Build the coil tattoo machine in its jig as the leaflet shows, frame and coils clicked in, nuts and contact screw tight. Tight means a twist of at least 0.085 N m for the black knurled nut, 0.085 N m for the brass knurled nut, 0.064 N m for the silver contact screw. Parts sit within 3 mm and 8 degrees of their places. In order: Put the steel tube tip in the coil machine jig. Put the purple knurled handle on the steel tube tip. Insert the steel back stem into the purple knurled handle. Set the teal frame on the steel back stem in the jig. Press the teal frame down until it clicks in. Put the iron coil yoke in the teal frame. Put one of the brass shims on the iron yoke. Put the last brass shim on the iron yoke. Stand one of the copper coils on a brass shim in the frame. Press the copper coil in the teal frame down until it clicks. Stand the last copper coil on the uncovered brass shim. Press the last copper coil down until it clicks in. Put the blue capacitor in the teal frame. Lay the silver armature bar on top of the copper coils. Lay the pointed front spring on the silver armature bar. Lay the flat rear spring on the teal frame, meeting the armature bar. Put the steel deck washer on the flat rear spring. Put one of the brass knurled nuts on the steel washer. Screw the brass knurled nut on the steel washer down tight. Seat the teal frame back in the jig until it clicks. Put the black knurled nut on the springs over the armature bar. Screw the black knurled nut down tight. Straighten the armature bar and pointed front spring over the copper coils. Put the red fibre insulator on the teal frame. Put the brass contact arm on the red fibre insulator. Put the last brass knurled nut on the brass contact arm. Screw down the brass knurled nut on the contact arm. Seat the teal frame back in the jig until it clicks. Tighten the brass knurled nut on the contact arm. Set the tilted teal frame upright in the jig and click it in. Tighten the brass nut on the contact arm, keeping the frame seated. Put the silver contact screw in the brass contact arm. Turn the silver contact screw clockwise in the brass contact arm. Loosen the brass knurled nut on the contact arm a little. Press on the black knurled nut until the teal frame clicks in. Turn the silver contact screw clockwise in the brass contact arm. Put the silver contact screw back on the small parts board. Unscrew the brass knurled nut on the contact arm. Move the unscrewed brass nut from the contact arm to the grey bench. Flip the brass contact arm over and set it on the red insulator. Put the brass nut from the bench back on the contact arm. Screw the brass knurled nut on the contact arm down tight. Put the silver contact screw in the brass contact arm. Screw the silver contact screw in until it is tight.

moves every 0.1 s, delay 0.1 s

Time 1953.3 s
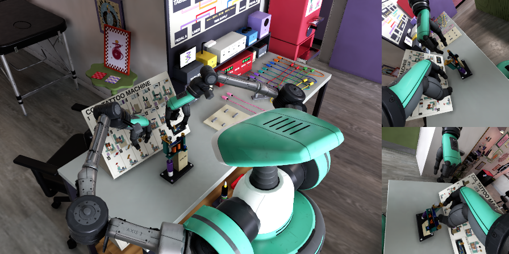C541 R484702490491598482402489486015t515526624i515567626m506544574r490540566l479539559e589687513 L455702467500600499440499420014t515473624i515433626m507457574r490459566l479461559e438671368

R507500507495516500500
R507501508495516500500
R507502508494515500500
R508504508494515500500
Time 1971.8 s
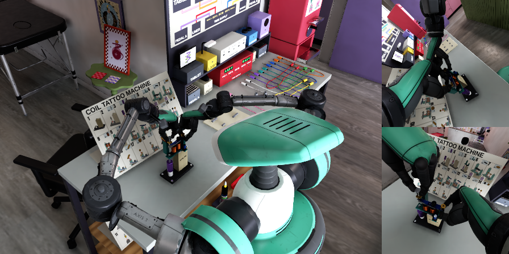C541 R490722497469590469424497565004t516533624i516559626m506545563r490543556l478541551e608690508 L477709483503600502427503431003t516466624i517442625m507454563r490457556l478458551e442675387

hold
Lt502475489i504525488
Lt502472488i506527487
Li506528486
L500499499500501500500
L500499499500506500500t501472487
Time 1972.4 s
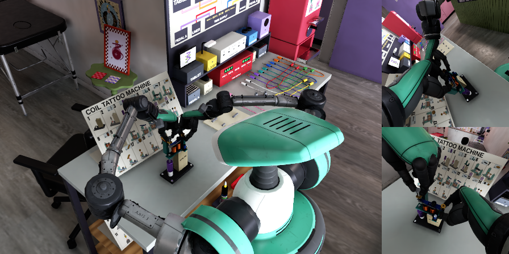C541 R490722497469590469424497565004t516533624i516559626m506545563r490543556l478541551e608690508 L477709484503600502422503437003t517466624i516442625m507454563r490457556l478458551e443675389

L500499500500511500500
L500499500500509500500
hold
L500499499
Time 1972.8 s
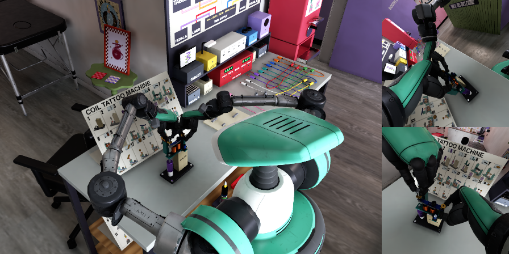C541 R490722497469590469424497565004t516533624i517559626m506545563r490543556l478541551e608690508 L477709484503600501416503446002t518465624i516442625m507454563r490457556l478458551e444676391

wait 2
L500499499501506500500
L500499499501511500500t499473488
L500499500500510500500
hold
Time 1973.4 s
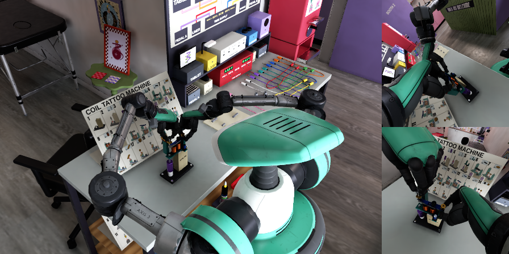C541 R490722497469590469424497565004t516533624i517559626m506545563r490543556l478541551e608690508 L477709484503600502412504452002t519465624i516442625m507454563r490457556l478458551e445677393

hold
Lt497473488
hold
L500499499500503500500t498468485i507533482
L500499499500509501500t498467484i507534481
